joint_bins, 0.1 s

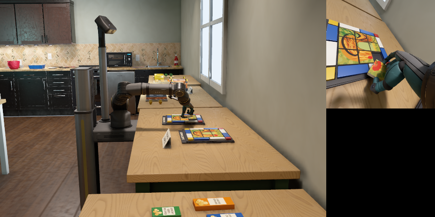R joints 85 65 84 81 -29 71 -49, 470 -193 47, -12 14 -98, 76 65 0, 28, tips 13 13 91, 13 68 91, 5 37 53. Torso joints 453. Base. Camera 259 -2117 476, 4 98 -19, 100 -4 -1

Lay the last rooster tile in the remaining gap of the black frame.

111 133 127 111 127 145 110 40 128 128 128 128 128 128 128 128 128 128 128 128 128
